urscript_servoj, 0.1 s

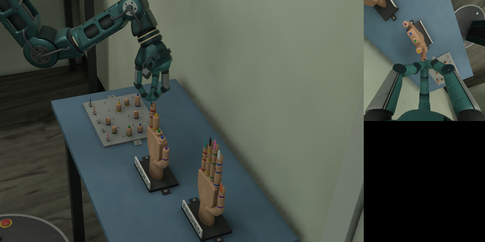R joints -17 23 101 -25 -92 -148, 528 87 255, -1 0 -100, -92 40 1, 0, tips 0 -6 151, 7 4 152, -5 3 151. Torso joints 811. Base. Camera 905 -1133 1088, -19 79 -58, 96 27 5
servoj([-0.2930, 0.4092, 1.7671, -0.4331, -1.6142, -2.5825])
rq_move(255)
set_thumb([0.000, -0.006, 0.151])
set_index([0.007, 0.004, 0.152])
set_middle([-0.005, 0.003, 0.151])
set_torso([0.811])
set_base([0.000, 0.000, 0.0000])

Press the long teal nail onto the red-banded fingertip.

servoj([-0.2937, 0.4051, 1.7525, -0.4332, -1.5972, -2.5740])
rq_move(184)
set_thumb([0.001, 0.019, 0.133])
set_index([-0.032, -0.016, 0.112])
set_middle([0.028, -0.016, 0.117])
set_base([0.000, 0.000, -0.0002])
